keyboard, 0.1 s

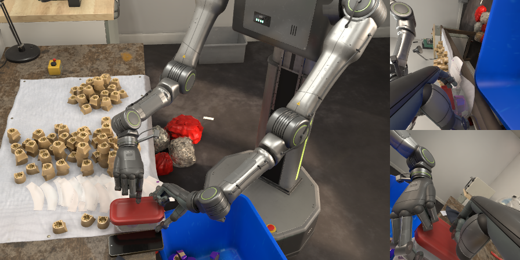R -147 1067 922, 5 92 -39, 15 -39 -91, 0, tips 25 52 96, 21 56 148, 7 52 89, -12 48 78, -26 46 71. L -90 1143 926, -74 65 -16, 24 3 -97, 88, tips 19 -3 148, 29 -107 149, 8 -109 149, -12 -50 70, -26 -47 64. Camera 1915, 2 65 76, 100 -3 0

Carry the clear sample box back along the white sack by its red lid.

R> i2 L> z18 thumb 0 1 0 index 0 -2 0 middle 0 -2 0 little 0 0 1
